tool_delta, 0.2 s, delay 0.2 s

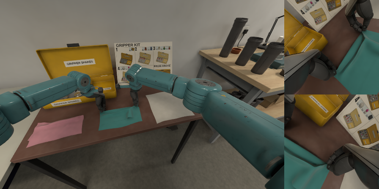R -38 474 451, 10 92 -38, -8 39 92, 0, tips 16 44 122, 22 55 124, 4 55 123. L -227 472 405, 9 92 -38, -5 -38 -92, 0, tips 15 -43 123, 20 -55 125, 4 -52 123. Base. Head -14 41. Camera 498, 0 66 75, 100 0 0

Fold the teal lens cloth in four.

R499500499500500500500t501509497i499492497m500499499 L499500499500501500500t502489496i500509496m500500500 E499500
